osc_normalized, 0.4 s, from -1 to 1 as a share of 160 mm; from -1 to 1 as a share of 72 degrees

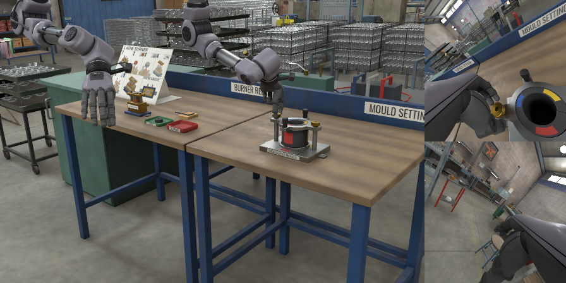R 283 -264 242, 27 -14 -95, 87 -40 30, 96, tips 15 -12 123, 26 105 124, 5 106 125, -16 106 122, -40 102 103. L 245 386 129, 1 0 -100, 56 -83 1, 37, tips 15 -20 124, 23 -73 125, 5 -72 125, -11 -40 66, -27 -38 60. Base. Camera 1282 -689 552, -75 57 -33, 61 79 -4

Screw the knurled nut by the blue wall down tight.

[0.000, 0.000, 0.000, 0.000, 0.000, 0.000, -1.00, 0.000, 0.000, 0.000, 0.000, 0.000, 0.000, 0.000, 0.000, 0.000, 0.000, 0.000, 0.000, 0.000, 0.000, 0.000, 0.001, 0.002, 0.000, 0.001, -0.002, 0.006, 0.24, 0.001, -0.008, -0.001, -0.003, 0.009, 0.000, 0.000, 0.000, 0.000, 0.000, 0.000, 0.000, 0.000, 0.000, 0.000, 0.000, 0.000, 0.000]
